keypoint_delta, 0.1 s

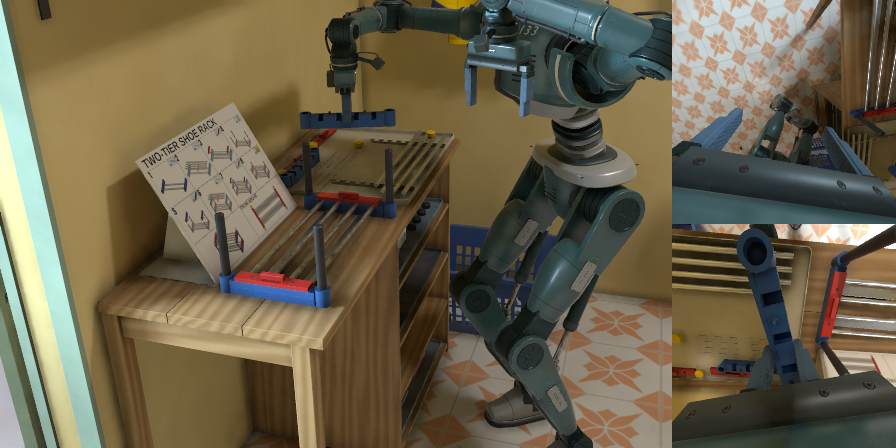R -1 575 1889, 1 100 0, -6 0 -100, 27. L 284 432 1444, 1 100 0, -70 0 72, 110. Base. Camera 784, -2 42 91, 100 5 0

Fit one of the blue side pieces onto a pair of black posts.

R505490459506501490495500509 L500500500
